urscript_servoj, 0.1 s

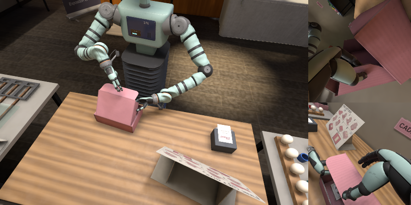R joints 49 31 -35 114 77 -90 69, 453 3 1035, -12 35 -93, 86 50 8, 70, tips 12 -2 104, 18 80 105, 3 80 105. L joints 32 52 -62 98 43 19 -89, 497 111 903, 96 -28 -9, 28 96 0, 0, tips 12 -34 103, 17 -44 104, 3 -46 103. Torso joints 301. Base. Camera 1020 353 1689, -60 -16 -78, -29 96 4
servoj([0.8524, 0.5343, -0.6104, 1.9839, 1.3395, -1.5773, 1.2071]) # right
rq_move(34) # right
set_thumb([0.012, -0.002, 0.104]) # right
set_index([0.018, 0.080, 0.105]) # right
set_middle([0.003, 0.080, 0.105]) # right
servoj([0.5573, 0.9041, -1.0874, 1.7160, 0.7515, 0.3363, -1.5514]) # left
rq_move(255) # left
set_thumb([0.012, -0.034, 0.103]) # left
set_index([0.017, -0.044, 0.104]) # left
set_middle([0.003, -0.046, 0.103]) # left
set_torso([0.301])
set_base([0.000, 0.000, 0.0000])

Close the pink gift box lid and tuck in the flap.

servoj([0.9463, 0.4597, -0.6768, 1.8657, 1.2942, -1.7201, 1.5146]) # right
rq_move(20) # right
set_thumb([0.012, -0.004, 0.104]) # right
set_index([0.018, 0.082, 0.105]) # right
set_middle([0.003, 0.083, 0.105]) # right
servoj([0.5606, 0.9032, -1.0906, 1.7132, 0.7511, 0.3348, -1.5494]) # left
set_thumb([0.014, -0.049, 0.096]) # left
set_index([0.016, -0.025, 0.093]) # left
set_middle([0.004, -0.044, 0.102]) # left
